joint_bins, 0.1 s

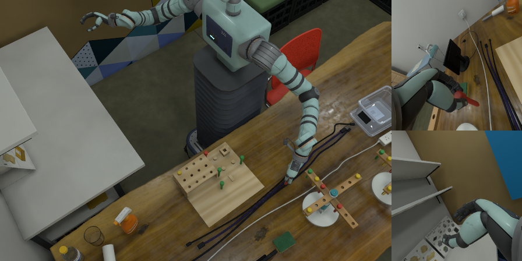R joints 24 44 0 120 134 99 -88, 524 -427 580, 97 -4 -22, 0 -99 15, 42, tips 13 12 104, 18 67 105, 3 67 105. L joints -32 36 50 106 76 -81 19, 176 643 283, 0 -1 -100, -86 -52 0, 14, tips 13 -25 105, 18 -51 106, 3 -52 106. Torso joints 426. Base. Camera 849 931 1809, -28 -41 -87, -80 60 -3

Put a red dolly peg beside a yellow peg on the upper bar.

128 128 128 128 128 129 128 134 128 128 128 128 128 128 128 128 128 133 137 133 111 126 127 132 1 128 128 128 128 128 128 128 128 128 127 128 128 128
